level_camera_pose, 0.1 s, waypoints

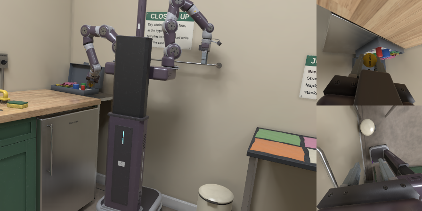R 314 -3 1772, 0 100 0, -32 0 -95, 54. L -528 255 2083, -32 65 69, -94 -28 -18, 35. Base. Camera 1270, 2 18 98, 100 -9 0
R578499693500600500468500405054 L368564771468565569406472482035 B500500500

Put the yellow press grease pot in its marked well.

R579499693500600500468500405054 L368560773470566569412454506029 B500501500
